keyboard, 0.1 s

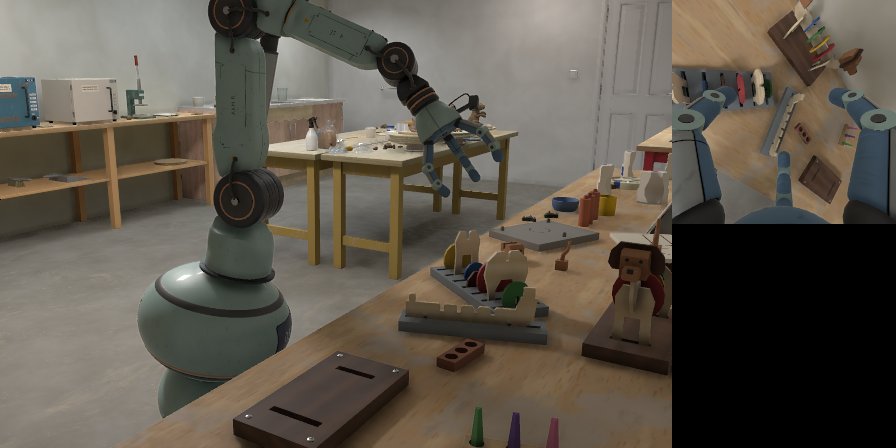R 251 191 1188, 53 78 -33, -28 -20 -94, 113, tips 0 -66 147, 55 32 147, -55 32 147. Base. Camera 452, 0 23 97, 100 0 0

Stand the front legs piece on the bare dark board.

> d2 f6 w11 i1 q3 j2 x18 thumb 0 3 0 index -3 -2 0 middle 3 -2 0
